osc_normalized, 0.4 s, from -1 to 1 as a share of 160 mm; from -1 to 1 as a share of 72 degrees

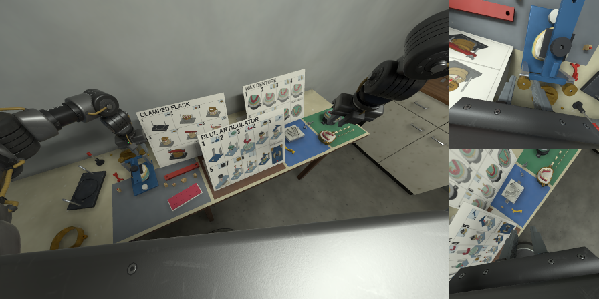R 464 -435 342, 32 -14 -94, -40 -91 0, 26. L 563 361 116, 0 0 -100, -31 95 0, 34. Base. Camera 121 -7 725, 56 -5 -83, -9 -100 0

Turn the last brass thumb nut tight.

[0.000, 0.000, 0.000, 0.000, 0.000, 0.000, 0.52, -0.001, 0.000, 0.003, 0.001, 0.000, 0.041, 0.62, 0.000, 0.000, 0.000]
